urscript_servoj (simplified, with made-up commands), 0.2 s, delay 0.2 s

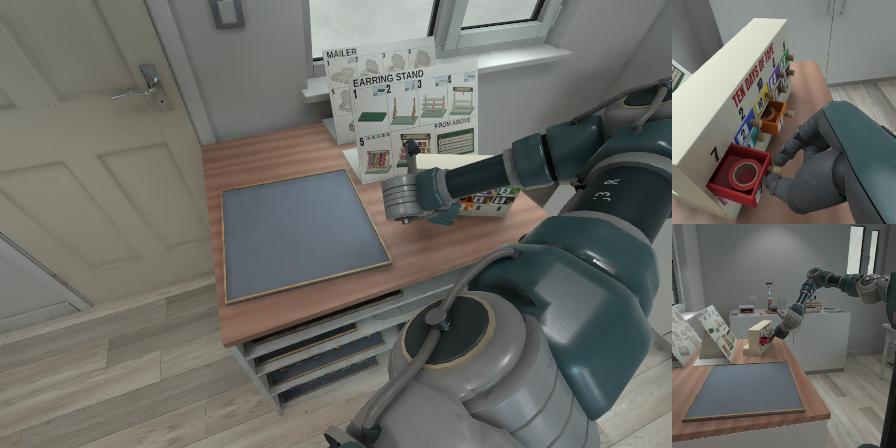R joints 43 106 -80 121 -142 88 11, 260 -610 920, 39 -51 -77, -80 -60 0, 2, tips 16 35 124, 17 58 126, 7 45 63, -10 43 56, -22 42 51. Torso joints 702. Base. Head -50 48. Camera 102 -67 1422, 43 -51 -74, -77 -64 0
servoj([0.7423, 1.8439, -1.3974, 2.1035, -2.4728, 1.5320, 0.1991])
rq_move(250)
set_thumb([0.016, 0.035, 0.124])
set_index([0.017, 0.058, 0.126])
set_middle([0.007, 0.045, 0.063])
set_ring([-0.010, 0.043, 0.056])
set_little([-0.022, 0.042, 0.051])
set_torso([0.702])
set_base([0.000, 0.000, 0.0000])
set_head([-0.8720, 0.8330])

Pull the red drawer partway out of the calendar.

servoj([0.7424, 1.8449, -1.3977, 2.1048, -2.4727, 1.5316, 0.1987])
rq_move(223)
set_thumb([0.015, 0.027, 0.123])
set_index([0.015, 0.066, 0.125])
set_middle([0.007, 0.045, 0.065])
set_ring([-0.010, 0.042, 0.058])
set_little([-0.022, 0.042, 0.054])
set_base([0.000, 0.000, 0.0003])
